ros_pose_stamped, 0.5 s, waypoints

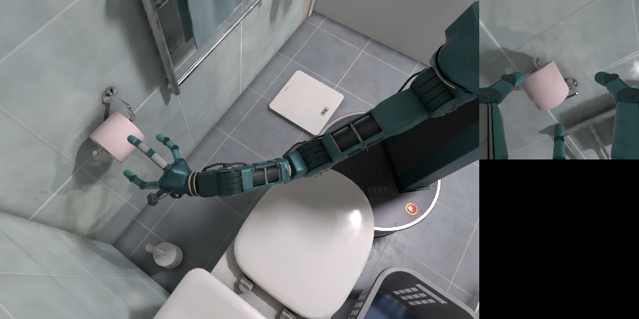R 825 4 255, 70 -71 5, -63 -58 52, 128, tips 0 -72 153, 62 36 152, -63 36 153. Camera 632 354 988, -6 -37 -93, -99 16 1
pose: {position: {x: 0.8254, y: 0.0044, z: 0.2549}, orientation: {x: 0.683, y: -0.083, z: 0.568, w: 0.451}}
gripper: {position: 0.1275}
thumb: {thumb_x: 0.0000, thumb_y: -0.0719, thumb_z: 0.1526}
index: {index_x: 0.0624, index_y: 0.0361, index_z: 0.1524}
middle: {middle_x: -0.0625, middle_y: 0.0361, middle_z: 0.1528}

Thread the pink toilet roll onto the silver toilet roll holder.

pose: {position: {x: 0.7795, y: 0.0335, z: 0.2663}, orientation: {x: 0.682, y: -0.085, z: 0.568, w: 0.453}}
gripper: {position: 0.1277}
thumb: {thumb_x: 0.0000, thumb_y: -0.0720, thumb_z: 0.1526}
index: {index_x: 0.0620, index_y: 0.0357, index_z: 0.1531}
middle: {middle_x: -0.0630, middle_y: 0.0367, middle_z: 0.1527}
